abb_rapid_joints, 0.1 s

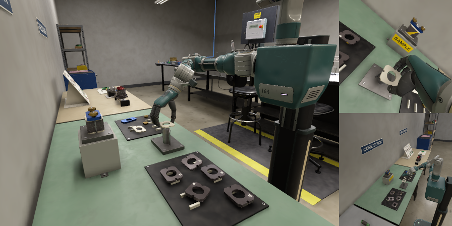R joints 82 79 -88 134 52 -66 64, 451 -233 102, 1 2 -100, 100 -2 1, 51, tips 14 13 124, 21 79 125, 4 79 126, -13 73 122, -28 76 109. Torso joints 693. Base. Camera 780 460 390, -43 -85 -31, -89 46 -3
MoveAbsJ [82.2,79.5,-88.3,134.0,52.0,-66.2,63.9], vmax, fine, tool0;
g_MoveTo 51.1;
Set_thumb [14.4,13.1,124.2];
Set_index [21.2,79.2,125.2];
Set_middle [4.4,79.2,125.6];
Set_ring [-12.7,73.4,121.8];
Set_little [-27.7,75.6,109.1];
Set_torso [693.1];
Set_base [0.0,0.0,0.0];

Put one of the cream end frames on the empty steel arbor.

MoveAbsJ [80.9,79.1,-89.0,133.7,50.0,-65.6,64.9], vmax, fine, tool0;
g_MoveTo 36.3;
Set_thumb [14.2,28.3,122.2];
Set_index [21.0,71.6,124.4];
Set_middle [3.8,72.1,124.6];
Set_ring [-12.6,72.8,121.7];
Set_little [-27.6,75.5,109.1];
Set_base [0.0,0.1,0.0];
